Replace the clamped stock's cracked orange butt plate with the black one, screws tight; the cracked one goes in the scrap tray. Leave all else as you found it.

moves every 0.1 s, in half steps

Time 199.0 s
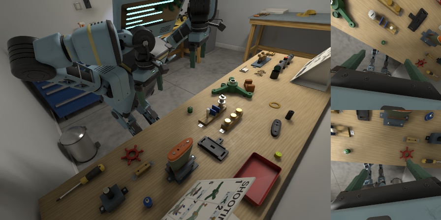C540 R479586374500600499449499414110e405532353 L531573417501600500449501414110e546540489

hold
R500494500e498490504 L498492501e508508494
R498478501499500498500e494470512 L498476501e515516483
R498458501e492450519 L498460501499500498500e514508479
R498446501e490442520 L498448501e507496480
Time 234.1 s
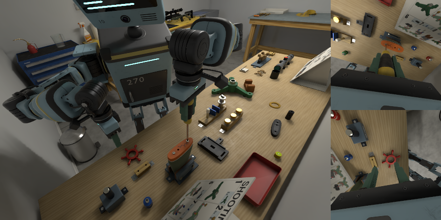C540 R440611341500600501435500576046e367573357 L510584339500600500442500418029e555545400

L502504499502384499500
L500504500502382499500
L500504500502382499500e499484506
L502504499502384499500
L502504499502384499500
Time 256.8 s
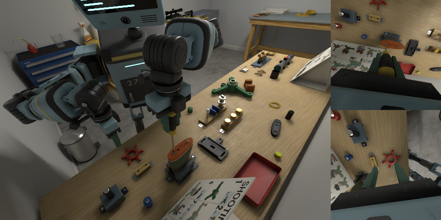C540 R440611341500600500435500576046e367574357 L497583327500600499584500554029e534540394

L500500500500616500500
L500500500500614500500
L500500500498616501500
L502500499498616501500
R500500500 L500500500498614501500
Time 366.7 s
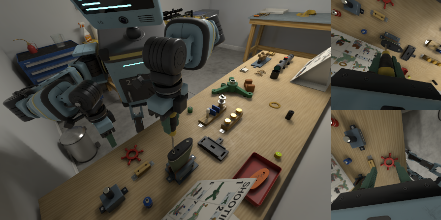C540 R435611342500600500437500578052e363574361 L497584328500600500570500571029e534538394

L502504499500618500500
L502504499500618500500e502510496
L502506499500618500500
L502506499500618500500
L502506499500616500500
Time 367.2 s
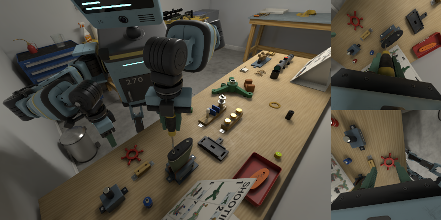C540 R435611342500600500437500578052e363574361 L497584328500600500596500472029e535541393

L502506499500616500500
L502506499500616500500
L502506499498616501500
L502506499498616501500
L502506499500616500500
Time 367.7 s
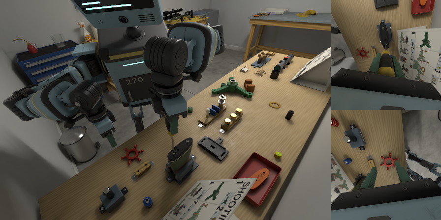C540 R435611342500600500437500578052e363574361 L497584328500600500521500402029e536544392

L499506498500616500500e501504502
L500506500499616498500
L500506500498618501500
L502506499500618500500
L500506497500616500500
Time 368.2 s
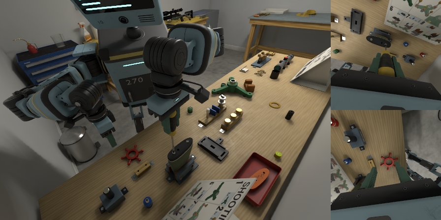C540 R435611342500600500437500578052e363574361 L497584328500600500424500435029e536545392

L500506500500616500500
L500504500500608500500
L500498500500570500500
L500492500500518500500
L500490500500458500500
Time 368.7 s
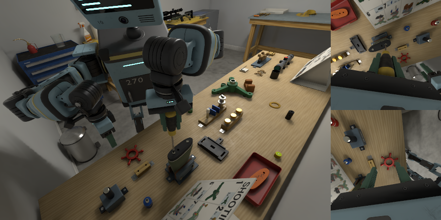C540 R435611342500600500437500578052e363574361 L497583327500600500401500485029e536547391

L500494500500410500500
L500500500500388500500
L502500499501386502500
L502498499501386502500e500490503
L502500499502384499500
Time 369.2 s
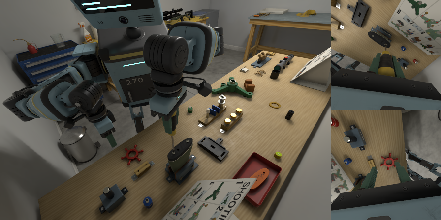C540 R435611342500600500437500578052e363574361 L497583327500600500461500408029e536545392

L500500500502384499500
L498500501500386500500
L501498502500386500500
L501500502500384500500e500486503
L500500500500384500500
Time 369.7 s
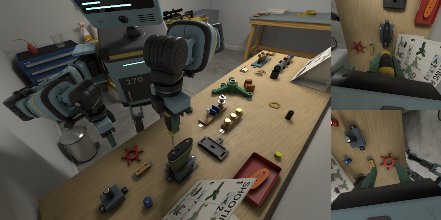C540 R435611342500600500437500578052e363574361 L497583327500600500562499422029e536542393

L500498500500384500500
L500502500503384500500
L500498500501386502500
L498498501500386500500
L501500502502384499500e496484508
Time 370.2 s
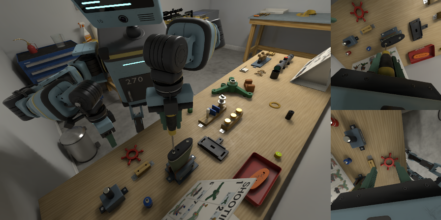C540 R435611342500600500437500578052e363574361 L497583328500600500599500517029e535540394

L498500501503384500500
L498498501500384500500
L498498501500386500500
L500500500502384499500
L499508498503384500500
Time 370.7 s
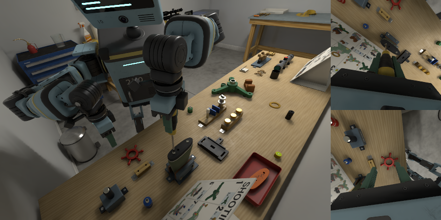C540 R435611342500600500437500578052e363574361 L497583328500600500532500595029e534536395

L499512498501392502500
L500510500500432500500
L500506500500476500500
hold
hold
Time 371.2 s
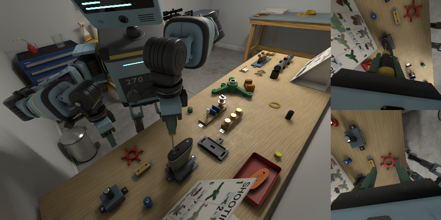C540 R435611342500600500437500578052e363574361 L497584328500600500491500600029e534536395

L500504500500548500500
L500504500500596500500
L500504500500616500500e504508499
L503504500500618500500
L503504500500618500500
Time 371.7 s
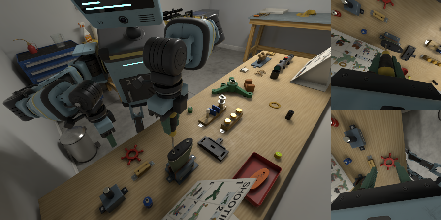C540 R435611342500600500437500578052e363574361 L497584328500600500570500571029e534537395

L502504499500618500500
L502504499500618500500
L502504499498618501500
L502506499498618501500
L502506499498618501500
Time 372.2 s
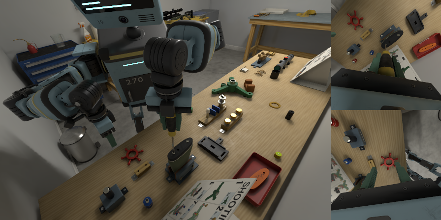C540 R435611342500600500437500578052e363574361 L497584328500600500596500472029e535541393

L502506499499618498500
L502506499500618500500
L502506499500618500500
L502506499498618501500
L502506499498618501500e503504498
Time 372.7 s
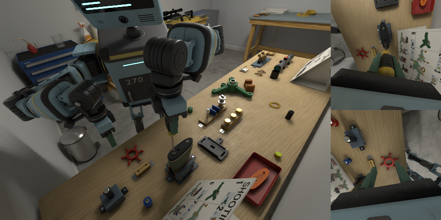C540 R435611342500600500437500578052e363574361 L497584328500600500522500402029e536544392

L499506498500618500500
L499506498500618500500
L499506498500618500500
L500506500498618501500
L500506500498620501500
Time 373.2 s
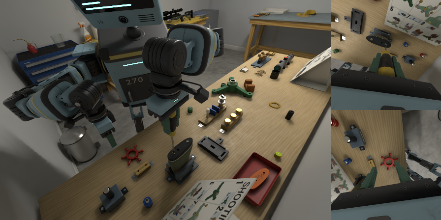C540 R435611342500600500437500578052e363574361 L497584328500600499425500434029e536545392

L500506500500620503500
L500504500500610500500
L500498500500570500500
L500492500501520502500
L500490500501460502500
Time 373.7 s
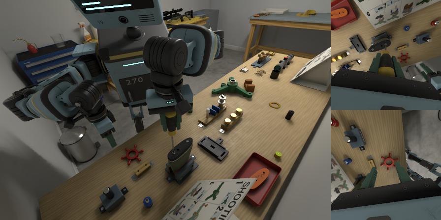C540 R435611342500600500437500578052e363574361 L496583327500600500401500485029e536547391

L500494500500412500500
L500500500502390499500
L502500499502384499500e497490502
L502500499500384500500
L500498500500384500500
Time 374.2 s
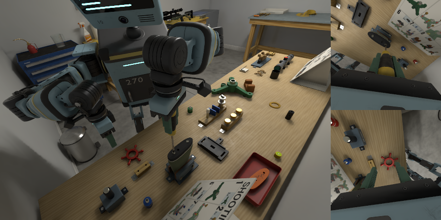C540 R435611342500600500437500578052e363574361 L497583327500600500461500408029e536545392

L500498500500384500500
L500500500500384500500
L501500502503386500500e500490503
L501500502503386500500
L500500500500384500500
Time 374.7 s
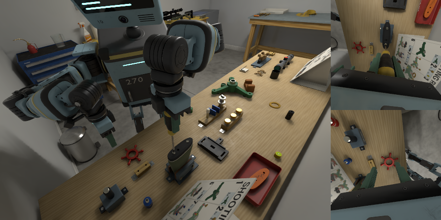C540 R435611342500600500437500578052e363574361 L497583328500600500562500422029e535542393

L500500500500384500500
L500498500500384500500
L500498500502384499500e492484506
L498500501502386499500
L498500501500386500500
